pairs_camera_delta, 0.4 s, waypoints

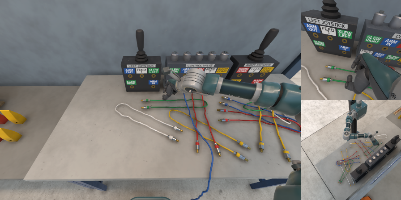R 68 -25 619, -46 61 65, 15 -67 73, 12, tips 17 28 106, 17 67 107, 7 43 74, -10 40 66, -21 39 59. Base. Head 0 47. Camera 518, 0 -68 -73

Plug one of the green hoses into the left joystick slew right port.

position x=-47 y=+35 z=+12 rotation rx=+3.0 ry=-11.5 rz=-11.1 grip=-1 thumb thumb_x=+0 thumb_y=+0 thumb_z=+0 index index_x=+0 index_y=+0 index_z=+0 middle middle_x=+0 middle_y=+0 middle_z=+0 ring ring_x=+0 ring_y=+0 ring_z=+0 little little_x=+0 little_y=+0 little_z=+0 | base forward=+0 left=+0 turn_left=+0.0
